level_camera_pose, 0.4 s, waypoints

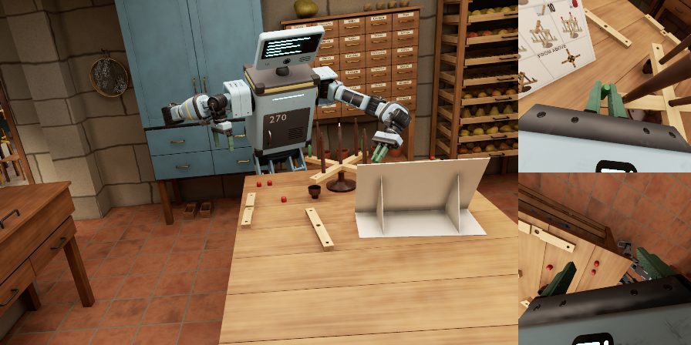R -223 540 1758, 0 100 0, -60 0 80, 110. L 424 599 1551, -61 65 -46, -60 1 80, 13. Base. Camera 1567, -4 36 93, 99 11 0
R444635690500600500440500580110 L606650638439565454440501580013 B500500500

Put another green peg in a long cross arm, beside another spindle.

L606653638439565454440501580000
